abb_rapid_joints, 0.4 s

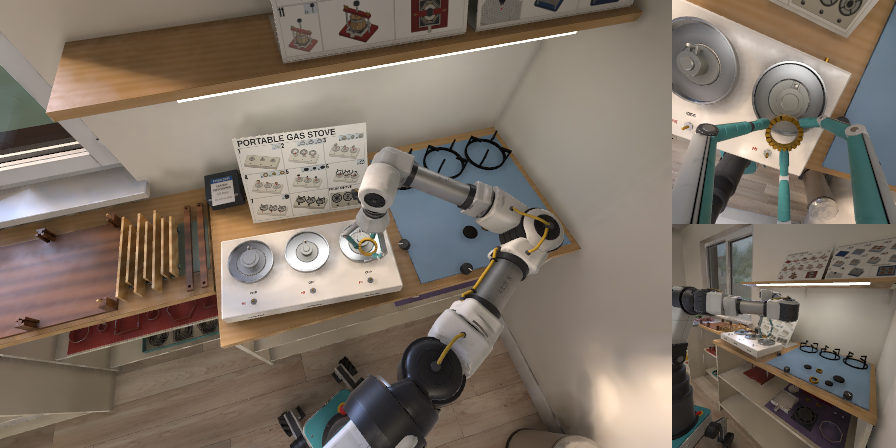R joints 91 88 -71 119 -84 101 -20, 381 -377 928, 0 0 -100, -61 -80 0, 50, tips 0 -31 199, 27 16 199, -28 16 199. Torso joints 259. Base. Head -39 60. Camera 130 -53 1766, 38 -31 -87, -63 -77 0
MoveAbsJ [90.5,87.6,-71.2,119.3,-84.4,101.3,-20.5], vmax, fine, tool0;
g_MoveTo 50.5;
Set_thumb [0.0,-30.7,198.6];
Set_index [27.4,15.9,198.9];
Set_middle [-28.0,16.5,198.9];
Set_torso [258.9];
Set_base [0.0,0.0,0.0];
Set_head [-39.4,60.2];

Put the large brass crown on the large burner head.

MoveAbsJ [93.9,68.0,-73.7,113.2,-85.9,102.9,-7.2], vmax, fine, tool0;
g_MoveTo 35.7;
Set_thumb [0.0,-15.4,195.3];
Set_index [7.1,4.1,193.4];
Set_middle [-6.9,4.3,193.4];
Set_torso [258.0];
